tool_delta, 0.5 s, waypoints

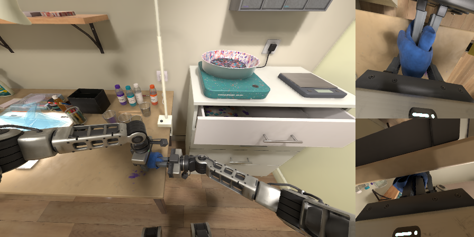R -105 503 245, -99 11 10, -10 -1 -99, 7. L -134 510 249, 1 100 0, -10 0 -99, 58. Base. Camera 1274, 0 70 72, 100 0 0

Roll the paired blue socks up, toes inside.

R499501498500500500515 L501502508500500500463 B500500500
